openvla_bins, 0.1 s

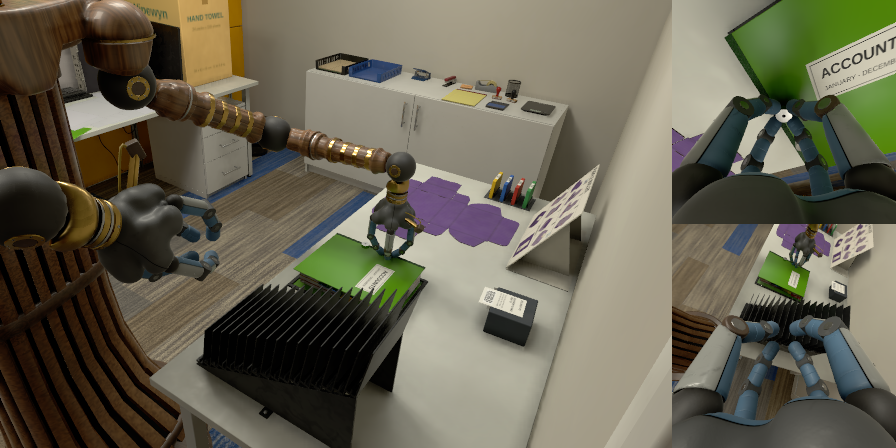R -212 34 732, 37 18 91, 65 65 -39, 28, tips 0 -23 178, 24 1 179, 0 24 179, -23 0 179. L 160 83 1430, -6 85 53, -22 51 -83, 18, tips 0 19 179, 19 -1 179, -1 -19 179, -19 1 178. Base. Camera 896, 6 -85 -53

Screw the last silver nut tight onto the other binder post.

128 128 128 128 128 128 36 128 128 128 128 128 128 128 128 128 128 128 128 128 129 128 125 160 148 5 128 128 128 128 128 128 128 128 128 128 127 128 128 128 128
